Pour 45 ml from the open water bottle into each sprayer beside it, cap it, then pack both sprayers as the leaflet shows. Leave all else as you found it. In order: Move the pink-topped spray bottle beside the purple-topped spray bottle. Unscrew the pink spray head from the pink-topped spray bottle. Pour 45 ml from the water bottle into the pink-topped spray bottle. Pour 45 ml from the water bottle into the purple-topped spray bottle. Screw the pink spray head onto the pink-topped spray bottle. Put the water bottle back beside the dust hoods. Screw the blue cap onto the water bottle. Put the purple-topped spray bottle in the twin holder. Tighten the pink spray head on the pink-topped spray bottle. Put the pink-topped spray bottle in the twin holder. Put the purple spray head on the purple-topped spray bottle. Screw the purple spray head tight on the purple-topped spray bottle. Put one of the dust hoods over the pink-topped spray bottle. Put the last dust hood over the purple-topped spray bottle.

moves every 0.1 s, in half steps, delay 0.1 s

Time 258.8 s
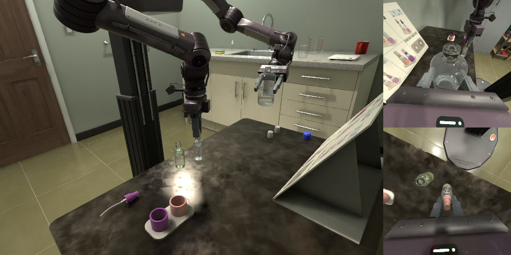C525 R499587414500600499530501595022e441488377 L567564454448547428419501559063e547498539

R496506501
R496502501
R496498501
R497496500
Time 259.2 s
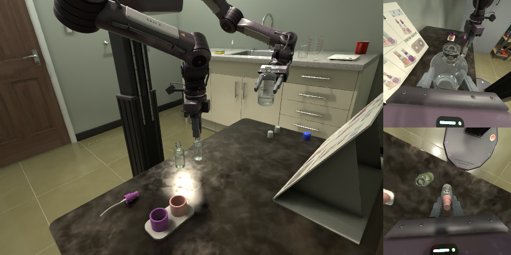C525 R499587414500600499530501595022e441488377 L567564453448547428419501559063e547498540

R497494500
hold
hold
hold
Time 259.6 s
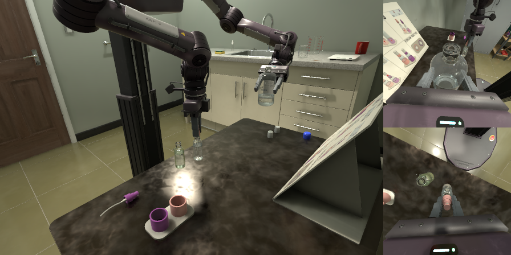C525 R498587414500600500530501595022e440488376 L567564454448547428419501559063e547498540

hold
hold
hold
hold
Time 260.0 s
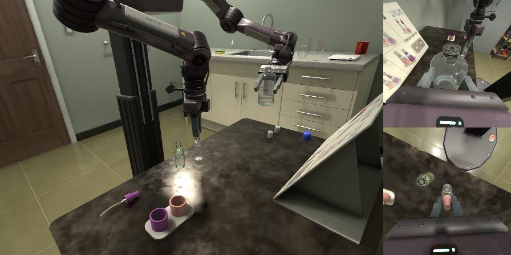C525 R498587414500600500530501595022e440488376 L567564454448547428419501559063e547498540

R496500501
hold
hold
hold
